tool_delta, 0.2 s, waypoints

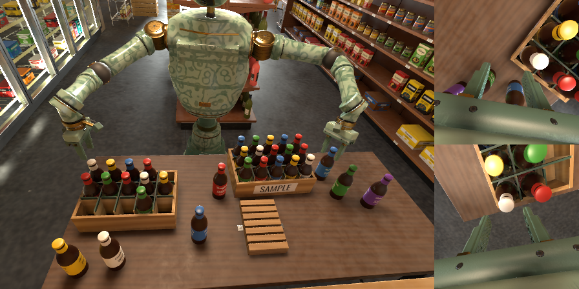R -449 637 645, 0 100 0, 1 0 -100, 52. L 503 642 697, -12 97 -23, -53 13 84, 52. Base. Camera 898, 4 66 75, 100 -6 0

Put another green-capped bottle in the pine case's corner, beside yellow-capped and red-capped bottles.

L474479505502505483500 B500500500
